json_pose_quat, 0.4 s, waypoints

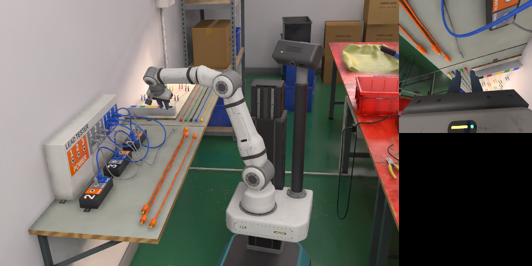R -170 -508 161, -54 -5 -84, -6 -99 10, 21. Base. Camera 1663 315 897, -86 -31 -41, -31 95 -5
{"arm": {"position": [-0.170, -0.508, 0.161], "rotation": [0.039, 0.958, -0.042, -0.282], "gripper": 0.021}, "base": [0.000, 0.000, 0.000]}

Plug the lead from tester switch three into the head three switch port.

{"arm": {"position": [-0.208, -0.494, 0.069], "rotation": [0.023, 0.937, 0.062, -0.344]}}
